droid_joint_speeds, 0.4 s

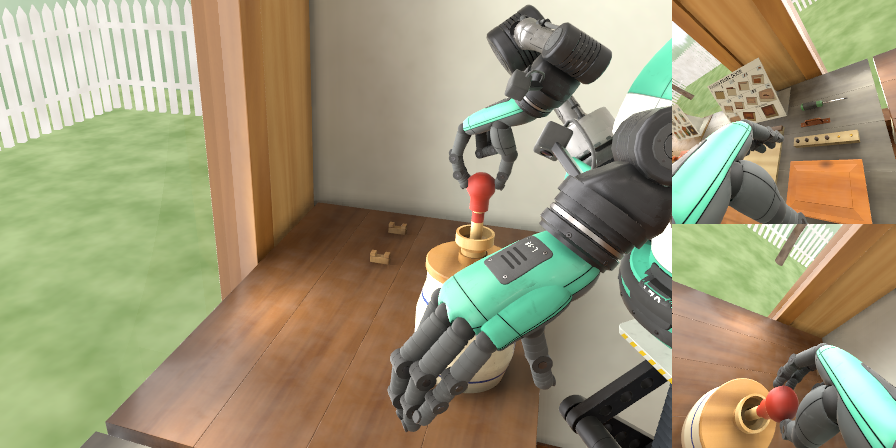R joints 162 37 -101 120 114 -116 125, 360 -139 337, 1 -1 -100, 57 -82 2, 29, tips -2 24 121, 25 65 124, 7 71 125, -10 43 56, -22 41 51. L joints 90 45 -27 100 59 -115 29, 538 281 338, 0 0 -100, -100 0 0, 96, tips 15 12 123, 21 -106 124, 4 -106 125, -13 -107 122, -28 -104 102. Torso joints 175. Base. Camera 710 626 652, -16 -89 -42, -98 18 -1

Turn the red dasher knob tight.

[0.01, 0.00, 0.03, -0.01, 0.00, -0.01, -0.04, 0.67, -0.043, -0.081, 0.022, 0.006, 0.033, 0.009, 0.002, 0.046, 0.015, 0.000, 0.000, 0.000, 0.000, 0.000, 0.000, -0.01, 0.01, 0.01, 0.01, 0.01, 0.00, 0.00, 0.00, 0.000, 0.000, 0.000, 0.000, 0.000, 0.000, 0.000, 0.000, 0.000, 0.000, 0.000, 0.000, 0.000, 0.000, 0.000, 0.000, 0.000, 0.000, 0.000]
